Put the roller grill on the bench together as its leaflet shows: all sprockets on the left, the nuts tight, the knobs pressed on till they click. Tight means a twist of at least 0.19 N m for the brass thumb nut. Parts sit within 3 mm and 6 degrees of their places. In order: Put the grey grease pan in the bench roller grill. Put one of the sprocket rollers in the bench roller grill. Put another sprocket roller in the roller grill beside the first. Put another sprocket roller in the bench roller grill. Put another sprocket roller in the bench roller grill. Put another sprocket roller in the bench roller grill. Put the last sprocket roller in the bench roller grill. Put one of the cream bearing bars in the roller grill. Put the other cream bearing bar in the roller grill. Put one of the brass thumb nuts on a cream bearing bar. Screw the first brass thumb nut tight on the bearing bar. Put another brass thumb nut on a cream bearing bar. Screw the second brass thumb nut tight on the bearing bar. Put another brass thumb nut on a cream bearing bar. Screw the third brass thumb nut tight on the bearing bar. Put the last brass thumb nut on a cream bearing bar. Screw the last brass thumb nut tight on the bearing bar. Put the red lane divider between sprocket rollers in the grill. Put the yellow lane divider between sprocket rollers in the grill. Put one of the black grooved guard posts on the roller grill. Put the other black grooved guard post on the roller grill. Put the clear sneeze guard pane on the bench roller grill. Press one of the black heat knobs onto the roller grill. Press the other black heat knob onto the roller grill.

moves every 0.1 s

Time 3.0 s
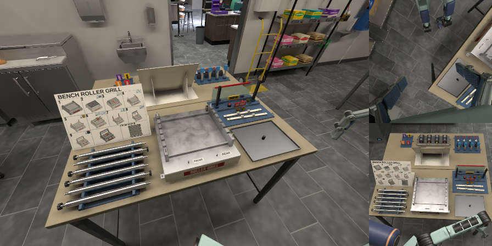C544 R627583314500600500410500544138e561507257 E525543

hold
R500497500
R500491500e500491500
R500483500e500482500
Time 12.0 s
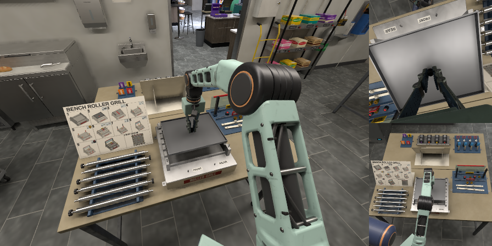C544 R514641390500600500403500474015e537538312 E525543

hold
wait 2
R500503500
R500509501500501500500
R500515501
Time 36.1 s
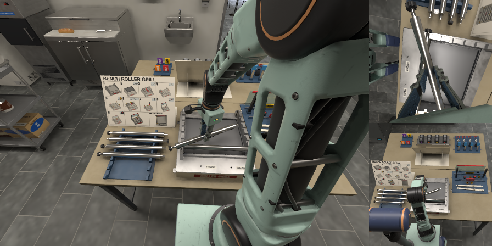C551 R528638350499600500470499596024e529507287 E503550

R536511507500531499500
R527511506500524499500
R515511502500513499500
R505510501
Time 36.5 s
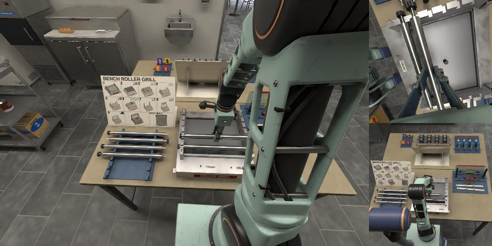C551 R540643352499600500505500600024e530509293 E503550

R500507499
R499504500500500500500
hold
hold
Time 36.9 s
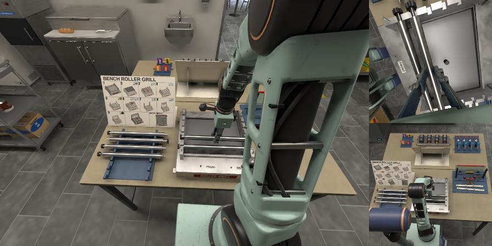C551 R541646352500600500506500600024e530510295 E503550

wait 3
R500500500
hold
R500501500
R500503500
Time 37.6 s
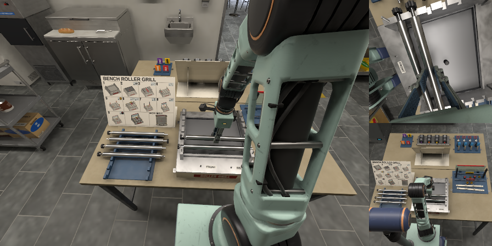C551 R541646353500600500506500600024e530510295 E503550

R500505500
R500505500
R500499500
hold
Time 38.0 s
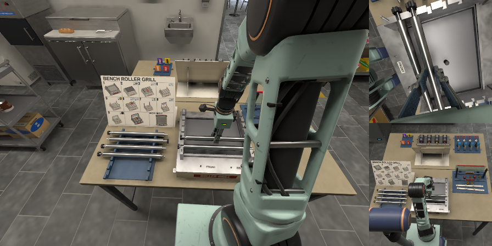C551 R541647353500600500506500600024e530510296 E503550

hold
hold
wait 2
R500498500
R500497500
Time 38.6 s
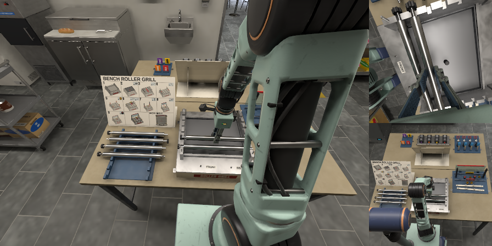C551 R541646353500600500506500600024e530510295 E503550

hold
R500498500
hold
hold
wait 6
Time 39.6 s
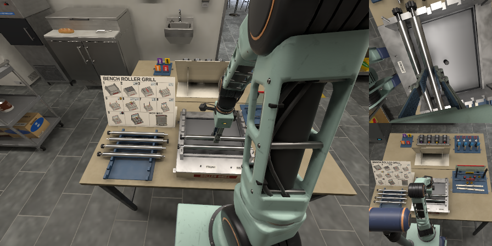C551 R541646353500600500506500600024e530510295 E503550

R500500499500499500500
R500501499
R500503500
R500504500
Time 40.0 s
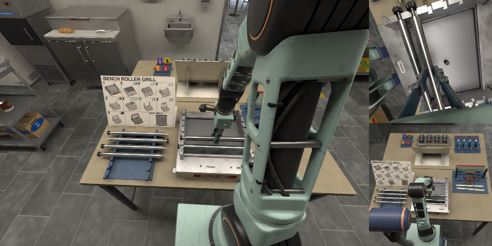C551 R541647353500600500506500600024e530510295 E503550

R500504500
R500499500
hold
hold
hold
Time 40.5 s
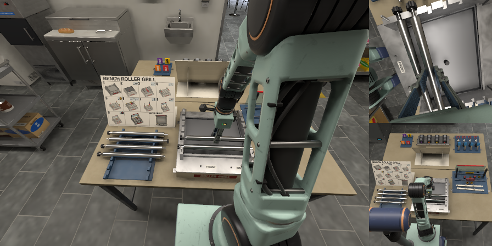C551 R541647352500600500505500600024e530510295 E503550

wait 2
R500498500
R500497500
hold
R500498500
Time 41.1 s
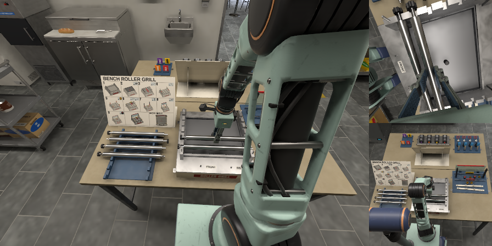C551 R541646352500600500505500600024e530510295 E503550

hold
hold
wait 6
R500500499
R500501499
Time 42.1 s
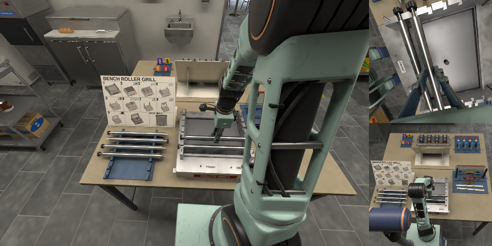C551 R541646352500600500505500600024e530510295 E503550

R500503500
R500504500
R500505500
R500499500
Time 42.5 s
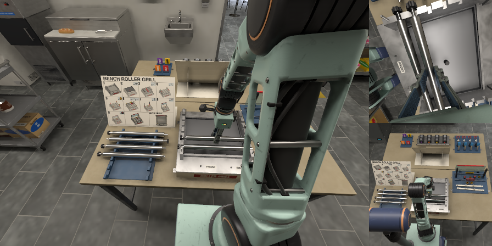C550 R541647353500600500506500600024e530510296 E503550

hold
hold
hold
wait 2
R500498500
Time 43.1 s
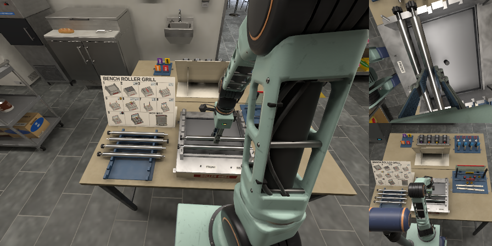C551 R541647352500600500505500600024e530510295 E503550

R500497500
R500497500
hold
R500499500
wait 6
R499499500
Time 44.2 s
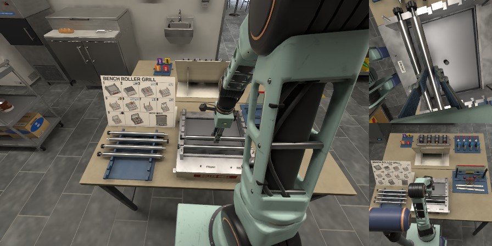C551 R541646352500600500505500600024e530510295 E503550

R496499500500501500500
R494500500
R494500500
R497502500
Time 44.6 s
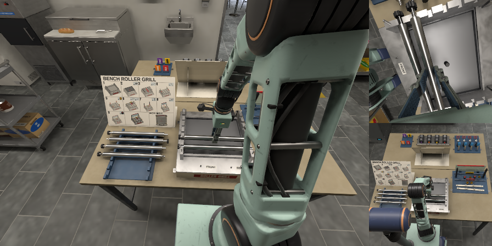C551 R539646352500600500506500600024e529510295 E503550

R499503500
R500504500
R500504500
R500504500
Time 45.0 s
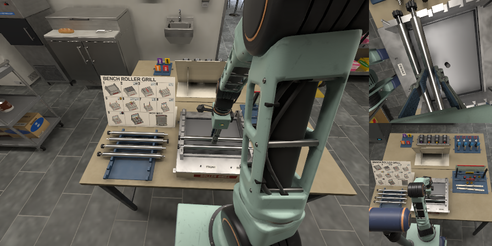C551 R538648353500600500506500600024e529511296 E503550

R500504500
R500505500
R500505500
R500504500
